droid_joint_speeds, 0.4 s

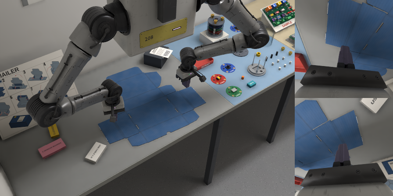R joints 10 50 -110 127 -6 -77 -61, -4 -204 919, 0 0 -100, -26 -97 0, 0. L joints 16 47 -125 123 -10 -75 -58, -39 218 902, 0 0 -100, 10 -100 0, 0. Torso joints 598. Base. Camera 1056 -610 2151, -62 34 -70, 50 87 -2

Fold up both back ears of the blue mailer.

[-0.24, -0.28, -0.30, -0.54, -0.40, 0.14, -0.06, 1.00, -0.41, -0.20, 0.07, -0.53, -0.27, 0.15, -0.01, 0.99, 0.001, 0.000, 0.000, 0.000]
